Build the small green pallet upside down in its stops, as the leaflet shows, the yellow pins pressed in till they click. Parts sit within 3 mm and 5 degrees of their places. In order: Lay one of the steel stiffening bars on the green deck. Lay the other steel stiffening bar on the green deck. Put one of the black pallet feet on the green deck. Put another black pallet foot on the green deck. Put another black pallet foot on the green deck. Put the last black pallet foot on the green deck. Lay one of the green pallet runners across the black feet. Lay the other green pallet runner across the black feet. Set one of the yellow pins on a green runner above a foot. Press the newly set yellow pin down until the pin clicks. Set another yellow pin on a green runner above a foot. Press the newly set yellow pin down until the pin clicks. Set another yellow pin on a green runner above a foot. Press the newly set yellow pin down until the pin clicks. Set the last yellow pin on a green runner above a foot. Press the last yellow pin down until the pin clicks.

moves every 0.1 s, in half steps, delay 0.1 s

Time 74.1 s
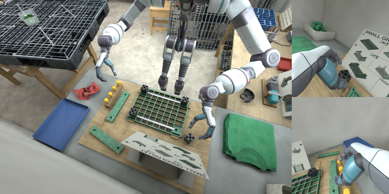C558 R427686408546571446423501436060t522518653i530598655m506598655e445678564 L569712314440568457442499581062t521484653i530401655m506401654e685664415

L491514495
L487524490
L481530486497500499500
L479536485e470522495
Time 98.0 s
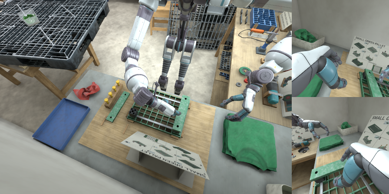C558 R534700351553576537553504415048t521511653i521604655m509554592e459682459 L610686335430571494490499600060t521482653i530402655m506401655e721592429

R451494513504538499500
R454496514502538499500
R454498514502538499500
R454498514502538499500
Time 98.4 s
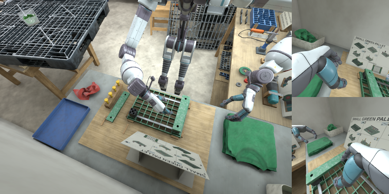C558 R525699353561575525530506405048t521511653i521604655m509554592e454685470 L610686336430571494490499600060t521482653i530402655m506401655e721592429

R454500514504538499500
R454500514504538499500
R454500514502540499500
R454502514503540501500
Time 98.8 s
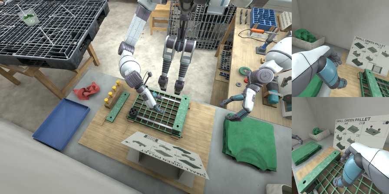C558 R514698355567574506499509400048t521511653i521604655m509554592e450690486 L610686336430571494490499600060t521482653i530402655m506401655e721592429

R457502515502538499500
R457502515502538499500
R456504513504538499500
R456504513504538499500
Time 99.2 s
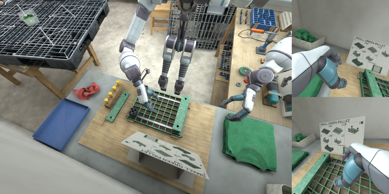C558 R505699357566574489473510404048t521511653i521604655m509554592e452693495 L610686336430571494490499600060t521482653i530402655m506401655e721592429

R458506513502538499500
R458506513502538499500
R458506514502538499500
R460506514502540499500
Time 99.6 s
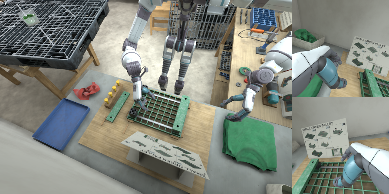C558 R496699359562573472448512416048t521511653i521604655m509554592e457697504 L610686336430571494490499600060t521482653i530402655m506401655e721592429

R460508512502540499500
R460508512502538499500
R460508512502538499500
R461508511501540497500
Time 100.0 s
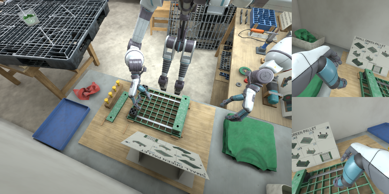C558 R485701362551573454424514437048t521511653i521604655m509554592e469703510 L610686336430571494490499600060t521482653i530402655m506401655e721592429

R461510511501540497500e552518505
R461512509502538499500
R462512509502538499500
R462512509501540497500
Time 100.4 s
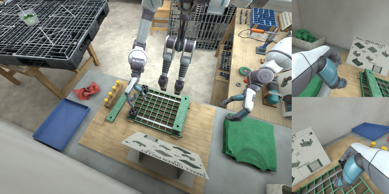C558 R477702364540572443411516458048t521511653i521604655m509554592e477706512 L610686336430571494490499600060t521482653i530402655m506401655e721592429

R463510510501540497500e531508492
R465512510502538499500e504500490
R462512509502538499500e509502486
R462514507501540497500e502500484
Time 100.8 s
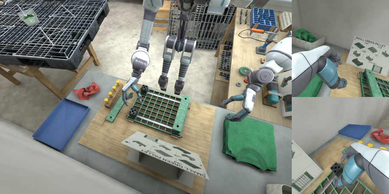C558 R466704366521572433402518488048t521511653i521604655m509554592e485708511 L610686336430571494490499600060t521482653i530402655m506401655e721592429

R464514506501540497500e496498480
R464512506501538497500e485494478
R464516506501538497500e493496477
R464516506499540498500e500498472
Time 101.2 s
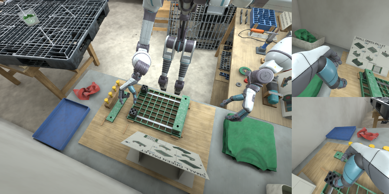C558 R458706367505571430403520513048t521511653i521604655m509554592e483708508 L610686336430571494490499600060t521482653i530402655m506401655e721592429

R465516505499540498500e492496469
R465518505500538500500e500496468
R463518504500538500500e497494465
R465520503499538498500e490492463
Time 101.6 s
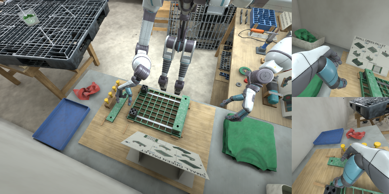C558 R449710369485570430411521540048t521511653i521604655m509554592e483707502 L610686336430571494490499600060t521482653i530402655m506401655e721592429

R465522505499538498500e502494461
R468524502499538498500e522498459
R475528501499538498500e532500457
R481526501499532498500
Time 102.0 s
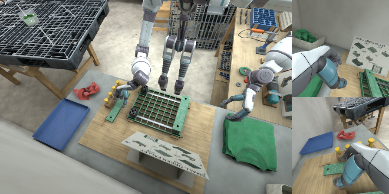C558 R441714370467569436426523563048t521511653i521604655m509554592e484706495 L609686336430571494490499600060t521482653i530402655m506401655e721592429

R485522500500526500500
R491514499500516500500
R496508500500508500500
hold
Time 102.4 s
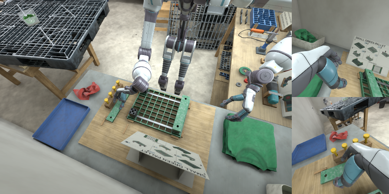C558 R437719370456569443439524576048t521511653i521604655m509554592e489706488 L610686335430571494490499600060t521482653i530402655m506401655e721592429

hold
hold
R498506501
R496512501
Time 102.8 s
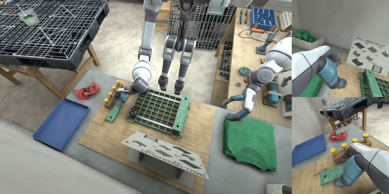C558 R437719370455569444440524577048t521511653i521604655m509554592e489706488 L610686336430571494490499600060t521482653i530402655m506401655e721592429

R496520501500502500500
R498524501
R500526500
R500522500
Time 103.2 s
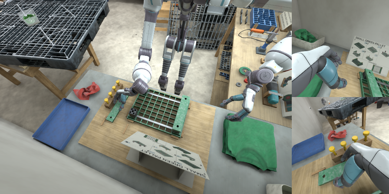C558 R436724371455569444441524577048t521511653i521604655m509554592e490706488 L610686336430571494490499600060t521482653i530402655m506401655e721592429

R506512498e497500503
R511506496
R517504493
R522502489
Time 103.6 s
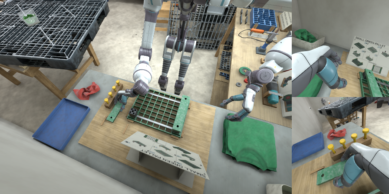C558 R438726370454569444441523577048t521511653i522604655m509554592e490706489 L610686336430571494490499600060t521482653i530402655m506401655e721592429

R522500489
R518498491i499500499
R512490493
R505480496
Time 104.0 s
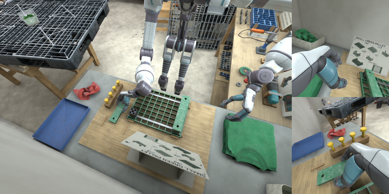C558 R442726368454569444441523577048t521511653i522604654m509554592e492706487 L610686336430571494490499600060t521482653i530402655m506401655e721592429

R500476500
R498480501
Ri500500501
R500496500
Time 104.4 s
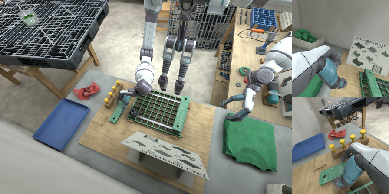C558 R442721368455569444441524577048t521511653i521604654m509554592e493706485 L610686336430571494490499600060t521482653i530402655m506401655e721592429

hold
hold
R501498502501496502500
R500496504503492503500
R500494511508484503500e473500524
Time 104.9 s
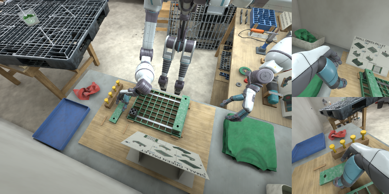C558 R442721368455569444439523576048t521511653i521604655m509554592e492706486 L610686335430571494490499600060t521482653i530402655m506401655e721592429

R501492514510478504500e464500534
R501496523513472506500e458502547
R502500527516468507500e456500556
R502504527514466509500e453498560
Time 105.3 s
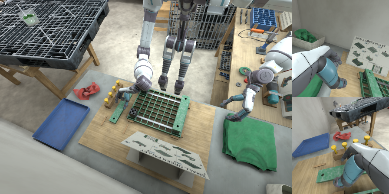C558 R443720372462573443426514566048t521511653i521604655m509554592e486706493 L610687336430571494490499600060t521482653i530402655m506401655e721592429

R503506523513466510500e452494558
R504516522513470510500
R501510514510474509500
R501510508507482506500
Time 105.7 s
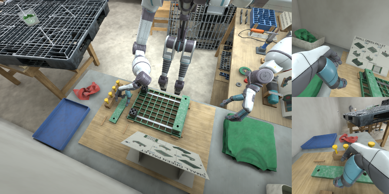C558 R444722377471576442411501546048t521511653i521604655m509554592e474705507 L610686336430571494490499600060t521482653i530402655m506401655e721592429

R500508504503490503500
hold
hold
R497504499
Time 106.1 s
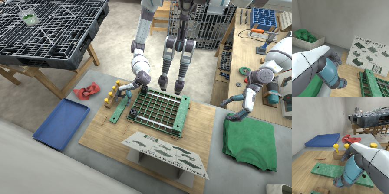C558 R444723378473577442409499542048t521511653i521604655m509554592e473704509 L610686336430571494490499600060t521482653i530402655m506401655e721592429

R496512495500498500500
R494524490
R492532486
R494534485e500500489
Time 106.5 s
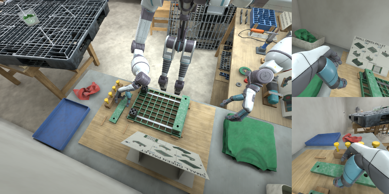C558 R443727376473577442409499541048t521511653i521604655m509554592e473704509 L610686336430571494490499600060t521482653i530402655m506401655e721592429

R494530485
R496518491
hold
hold
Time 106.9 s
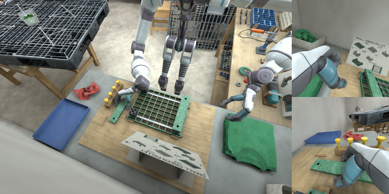C558 R442732374473577442409499541047t521512653i521604655m509554592e473705507 L610686336430571494490499600060t521482653i530402655m506401655e721592429

hold
Rt500502500
Rt500505500i500496500
hold
Rt500505500
Rt499504500i500496500
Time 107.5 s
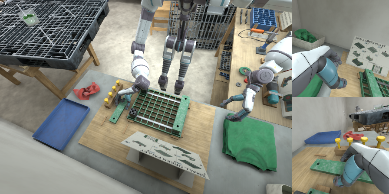C558 R442732374473577442409499541042t522515653i521601655m509554592e473705507 L610686336430571494490499600060t521482653i530402655m506401655e721592429

Rt499504500i500495500
Rt499504500i500495500
Ri500494500
Rt500504500i501494500
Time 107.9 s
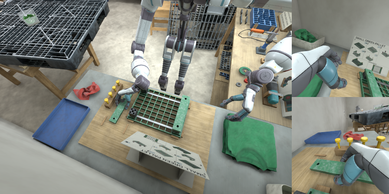C558 R442732374473577442409499541036t522519653i521596655m509554592e473705507 L610686336430571494490499600060t521482653i530402655m506401655e721592429

Rt500504500i501493500
Rt500502499i501496499
Rt500508499i501492499m500500498
Rt500514498i501487497m500499496
R500500500t500515498i501487498
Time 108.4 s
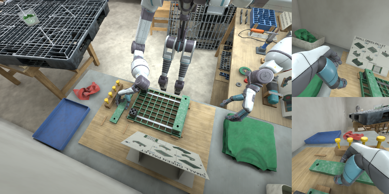C558 R442732374473577442409499541033t522520653i522592655m509554591e473705507 L610686336430571494490499600060t521482653i530402655m506401655e721592429

Rt500516498i502486498m500500496
R500494500m500500496
R500482500m500500496
R504460500t501515498i502485497m500500496
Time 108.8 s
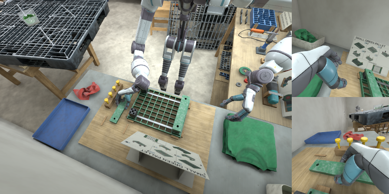C558 R442731374473577442409499541032t521521653i522592655m509554586e473705507 L610686336430571494490499600060t521482653i530402655m506401655e721592429

R511442500e493496492
R523424504500498500500t502515498m500500496e493496488
R535414506e499498486
R556418510500498500500e510502481
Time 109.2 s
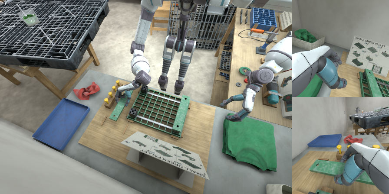C558 R447715375474577441408500540032t521521653i522591655m509554581e472704504 L610686336430571494490499600060t521482653i530402655m506401655e721592429

R571424510500498500500m500502498e522504478
R587442513e556516484
R594460514500498500500e582522489
R593490517
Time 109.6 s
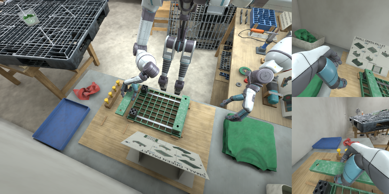C558 R464703377475577441408500539033t522521653i522591655m509556579e483707501 L610686335430571494490499600060t521482653i530402655m506401655e721592429

R581506513500498500500
R557518507
R535522506
R517516504
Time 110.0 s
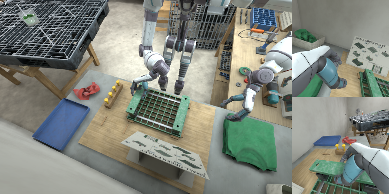C558 R477705379475577441407500538033t522521653i522591655m509556579e491709503 L610686336430571494490499600060t521482653i530402655m506401655e721592429

hold
hold
hold
R496504501499500498500
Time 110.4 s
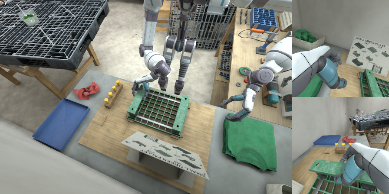C558 R478706380476577441407500538033t522521653i522591655m509556579e492709503 L610686335430571494490499600060t521482653i530402655m506401655e721592429

R495508504499500496500
R495510504
R498512501e492500507
R500512500
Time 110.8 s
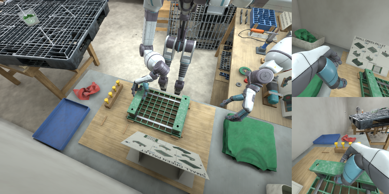C558 R477708380477577440407502538033t522521653i522591655m509556579e492709505 L610686336430571494490499600060t521482653i530402655m506401655e721592429

R500510500
R500510500
R501512502
R501512502
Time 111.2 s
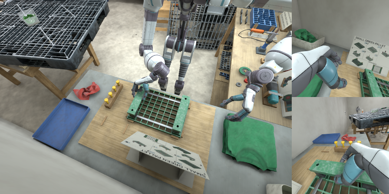C558 R477710380477577440407501538033t522521653i522591655m509556579e491709505 L610686335430571494490499600060t521482653i530402655m506401655e721592429

R500512500
R500510500
R500510500
R500506500
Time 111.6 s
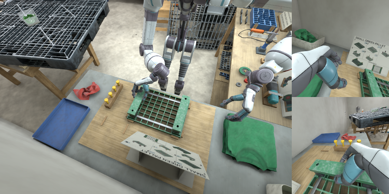C558 R477713380477577440407501538033t522521653i522591655m509556579e492709507 L610686336430571494490499600060t521482653i530402655m506401655e721592429

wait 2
Rt501508499i500493499
Rt499500500i500500501
Rt500499500i500501500
hold
Rt500499500i500500499
Rt500499500i500501500
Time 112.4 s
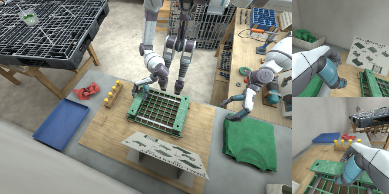C558 R477713380477577440407501538036t522518653i522593654m509556579e492709507 L610686336430571494490499600060t521482653i530402655m506401655e721592429

Rt500495500i500505500m500500501
Rt500492500i500510500m500499506
Rt500494500m500498509
Rt500498500m500498509
Rm500500507
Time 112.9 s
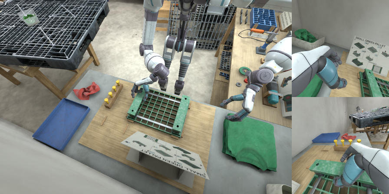C558 R477713380477577440407501538046t521512653i522602655m509554584e492709507 L610686336430571494490499600060t521482653i530402655m506401655e721592429

Rm500501505
R500496500
R500486500
R500476500
